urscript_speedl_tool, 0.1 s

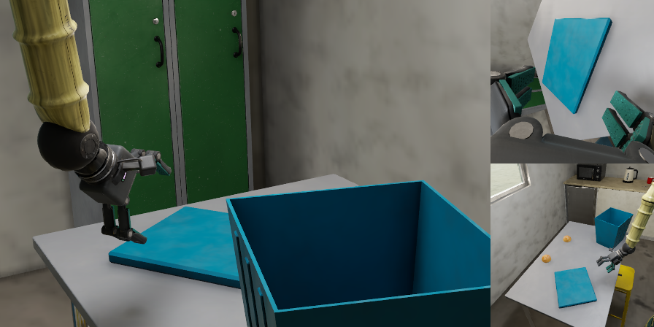R -184 462 1282, 36 67 64, -32 74 -59, 112. Camera 631, -1 30 96, 100 4 0

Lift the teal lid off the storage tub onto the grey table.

halt
